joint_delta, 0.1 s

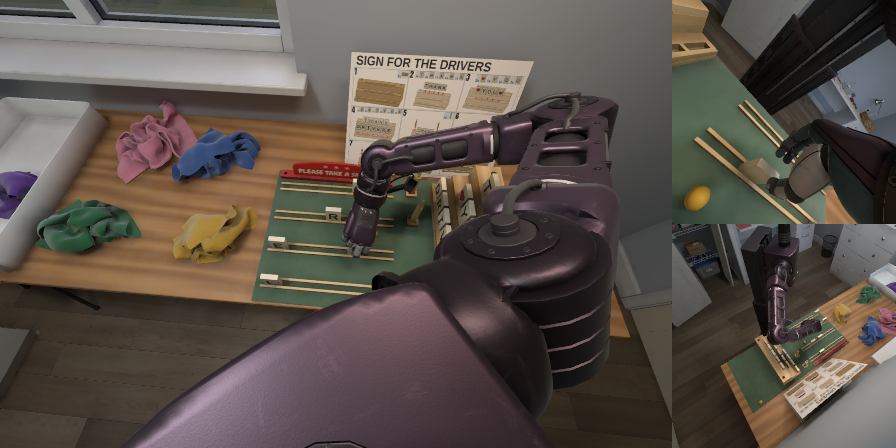R joints 46 71 -81 119 -81 64 73, 272 -201 91, 14 10 -98, -77 64 -5, 25, tips 12 20 104, 19 58 105, 5 59 105, -8 34 55, -18 33 50. Torso joints 735. Base. Head -32 64. Camera 104 -36 655, 37 -23 -90, -53 -85 0

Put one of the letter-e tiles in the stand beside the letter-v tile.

R505484495499476516506501t500499500i500500500m500499499l500500499 B500500500
